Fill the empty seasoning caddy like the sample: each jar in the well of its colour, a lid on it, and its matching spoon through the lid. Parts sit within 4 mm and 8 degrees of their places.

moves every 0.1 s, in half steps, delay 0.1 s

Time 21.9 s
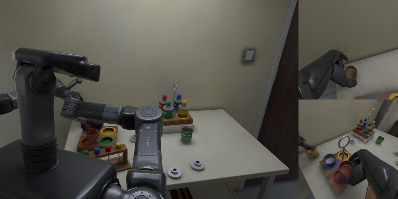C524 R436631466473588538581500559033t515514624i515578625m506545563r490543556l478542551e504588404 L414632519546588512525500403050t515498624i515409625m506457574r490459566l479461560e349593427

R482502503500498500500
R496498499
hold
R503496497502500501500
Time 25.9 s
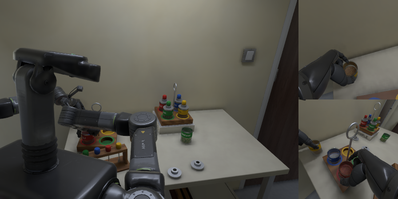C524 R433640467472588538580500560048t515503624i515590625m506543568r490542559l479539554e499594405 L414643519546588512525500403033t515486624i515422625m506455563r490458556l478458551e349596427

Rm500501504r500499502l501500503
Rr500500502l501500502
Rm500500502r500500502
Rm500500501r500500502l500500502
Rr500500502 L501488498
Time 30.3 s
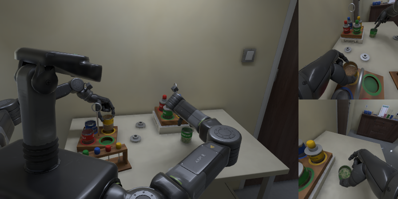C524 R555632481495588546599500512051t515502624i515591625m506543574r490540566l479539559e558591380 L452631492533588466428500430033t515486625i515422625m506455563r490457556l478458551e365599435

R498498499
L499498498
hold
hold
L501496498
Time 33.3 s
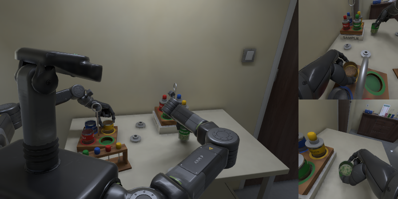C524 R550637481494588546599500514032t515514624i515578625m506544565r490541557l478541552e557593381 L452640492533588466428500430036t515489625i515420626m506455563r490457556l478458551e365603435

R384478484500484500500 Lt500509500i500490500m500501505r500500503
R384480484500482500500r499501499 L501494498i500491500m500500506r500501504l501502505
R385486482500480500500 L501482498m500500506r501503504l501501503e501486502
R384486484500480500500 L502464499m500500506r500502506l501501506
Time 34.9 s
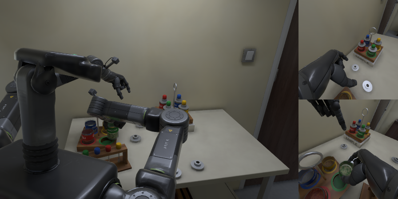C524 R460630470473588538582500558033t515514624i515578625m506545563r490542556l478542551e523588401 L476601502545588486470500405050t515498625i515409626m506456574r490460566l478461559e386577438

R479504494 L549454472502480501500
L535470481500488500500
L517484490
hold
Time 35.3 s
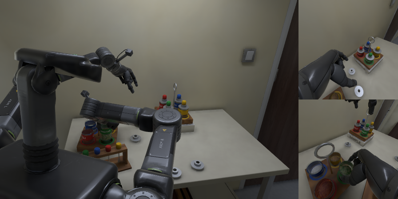C524 R454632469472589537580500560033t515514624i515578625m506545563r490542556l478542551e518589402 L486591497546588493485500401050t515498625i515409626m506456574r490460566l478461559e394570437

hold
hold
hold
hold
R503496497
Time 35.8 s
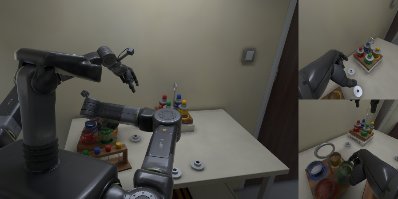C524 R454632469472589537580500560033t515514624i515578625m506545563r490542556l478542551e519589402 L487591497547588493486500401050t515498625i515409626m506456574r490460566l478461559e395569437

hold
R503496497
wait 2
R501506496
R501514496
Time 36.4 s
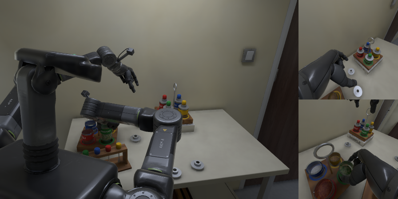C524 R455632469472589537580500560033t515514624i515578625m506545563r490542556l478542551e519589402 L487591497547588493486500401050t515498625i515409626m506456574r490460566l478461559e395569437

R501522496
R502522499
R501522498t503521496r500501500
R501520496
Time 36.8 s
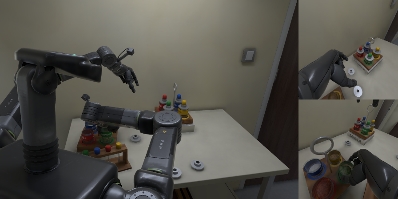C524 R455636469472589537580500560033t515514624i515578625m506545563r490542556l478542551e519591402 L487591497547588493486500401050t515498625i515409626m506456574r490460566l478461559e395569437

R501516496
R503510497
R502502499
hold
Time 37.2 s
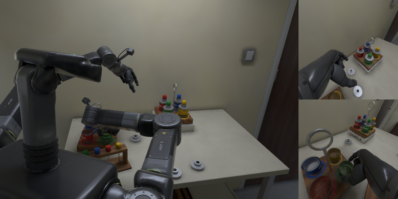C524 R455640469472589537580500560033t516514624i515578625m506545563r490543556l478542551e519593402 L487591497547588493486500401050t515498625i515409626m506456574r490460566l478461559e395569437

hold
R501498496t500511499i501489499 Lt500496500i500504500
Rt499500500i500499500 Lt500490500i500510500
Rt500499500i500501500 Lt500489500i500511500
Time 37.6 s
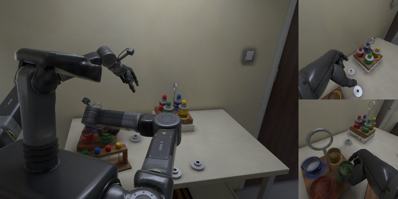C524 R455640469472589537580500560033t516513624i515578625m506545563r490543556l478542551e519593402 L487591497547588493486500401047t515496625i515411626m506456574r490460566l478461559e395569437

Rt500499500i500501500 Lt500490500i500509500
Rt501499500i500502500 Lt500498500i500503500l501500500
Rt501498500i500502500 Lt501491499i501509499m500500498r500500498l501500499
Rt500492500i500508500m500499504r500498503l501498502 L503498497t500499500i500502500m500500501r500500501l501500500
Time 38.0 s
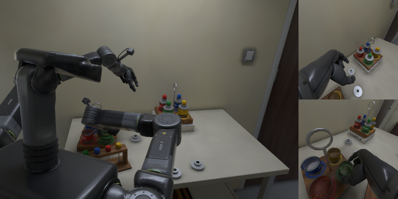C524 R455640469472589537580500560037t516511624i515581625m506545563r490543556l478542551e519593402 L487591497547588493486500401032t515486625i515421626m506456574r490460566l479461559e395569437

R501498498t499491500i500510500m500499507r500497504l500499502 Lt500499500i500503500m500500501r500500501
Rm500498507r500498507l501498505 Li499497500r500500501l500500501
Rm500500506l500500504
Rm500500504r500500504l500499503 Li500498500
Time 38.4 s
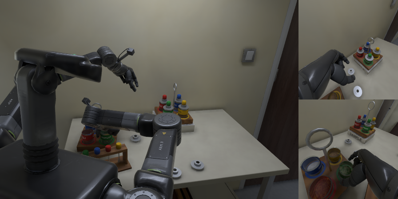C524 R455640469472589537580500560049t515502624i515590625m506543570r490540562l479540555e519593402 L487591497547588493486500401029t515484625i515424625m506456574r490460566l479461559e395569437

Rm500501503r500500502l500500502
Rr500500502l500500502
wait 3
Rl501499501
hold
R501488498
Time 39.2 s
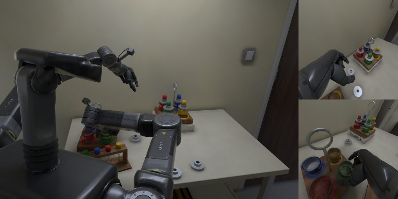C524 R455640469472589537580500560051t515502624i515591625m506544574r490540566l478539559e519593402 L487591497547588493486500401030t515484625i515423625m506456574r490460566l479461560e395569437

R501472498
R505458497e502488499
R512454495
R534462491500504500500
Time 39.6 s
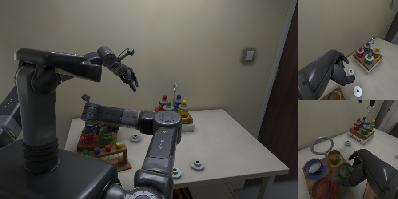C524 R455635469472589537580500560051t515502624i515591625m506544574r490540566l479539559e519591402 L487591497547588493486500401030t515484625i515423625m506456574r490460566l479461560e395569437

R563476484500510500500 L501498496
R591492478500514500500 L502504501
R607502468500516500500 L506518508500496500500e510504501
R613510461498518499500 L509542519500488500500e513512504
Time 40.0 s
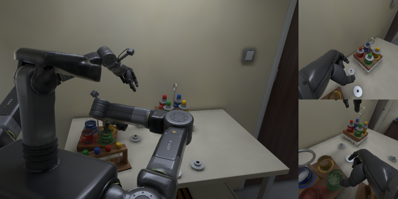C524 R468631466475588539584500554051t515502624i515591625m506544574r490540566l479539559e527589400 L487591498547588493486500401030t515484625i515423625m506456574r490460566l479461560e395569437

R609512454498520499500 L511568526500478500500e519520505
R605516451496520499500 L511590534500470500500
R602514448498520499500 L513598535502464501500
R604518442498522499500 L513604535502460501500
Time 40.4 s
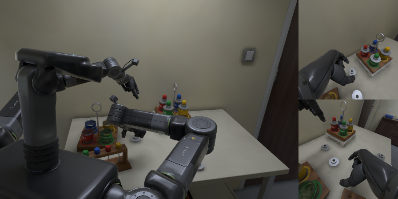C524 R490634457480589541590500543051t515502624i515591625m506544574r490540566l479539559e544590392 L489606504547588500501500400030t515484625i515423625m506456574r490460566l479461560e398573438

R601518435499522498500 L514604533502460501500
R598520432496522499500 L514604533500460500500e565544499
R593522428496520499500 L512606532500460500500e572550495
R589524425496520499500 L510600530500462500500e575554490
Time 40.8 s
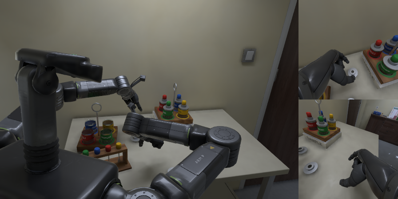C524 R510638445487590542596500529051t515502624i515591625m506544574r490540566l479539559e558592381 L492627512545588513528500404030t515484625i515423625m506456574r490460566l479461560e408581439

R586524422498520499500 L509592525502468501500
R575524424498518499500 L505572518502476501500
R567524425498516499500 L501554511502484501500
R548522439498512499500 L498528506
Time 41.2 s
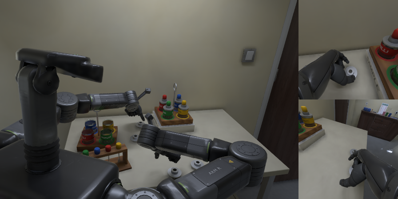C524 R527643430492590543599500517051t515502624i515591625m506544574r490540566l479539559e570595366 L494644517541588522547500412030t515484625i515423625m506456574r490460566l479461560e421591437

R531518457498508499500 L498512501500496500500
R515512475 L498500499
R505506489499502498500
hold
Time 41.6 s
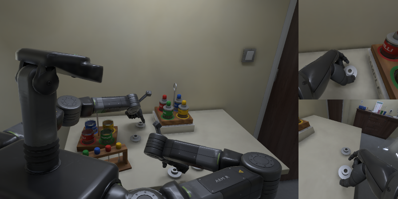C524 R533647422494590542599500512051t515502624i515591625m506544574r490540566l479539559e575597357 L494647518541588523549500413030t515484625i515423625m506456574r490460566l479461560e424595436

hold
hold
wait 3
R496498501 L494498500
R494498500
